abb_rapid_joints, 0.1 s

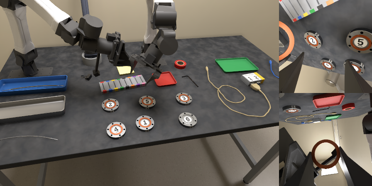R joints 57 11 113 -11 55 -17, 257 160 968, -7 94 -32, -99 -9 -5, 47. L joints 7 -4 112 56 59 -19, 322 195 936, 16 -53 -83, 53 76 -38, 72. Camera 909 59 1393, -72 17 -67, 20 98 4
T_ROB_R: MoveAbsJ [56.8,11.2,113.5,-11.4,54.8,-17.0], vmax, fine, tool0;
T_ROB_R: g_MoveTo 47.2;
T_ROB_L: MoveAbsJ [6.6,-3.6,112.4,56.5,59.3,-18.9], vmax, fine, tool0;
T_ROB_L: g_MoveTo 72.3;

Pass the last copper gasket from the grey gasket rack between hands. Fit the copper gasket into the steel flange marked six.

T_ROB_R: MoveAbsJ [50.6,5.5,124.0,-22.1,49.2,-13.8], vmax, fine, tool0;
T_ROB_R: g_MoveTo 46.0;
T_ROB_L: MoveAbsJ [5.0,-3.1,110.4,61.0,52.2,-12.1], vmax, fine, tool0;
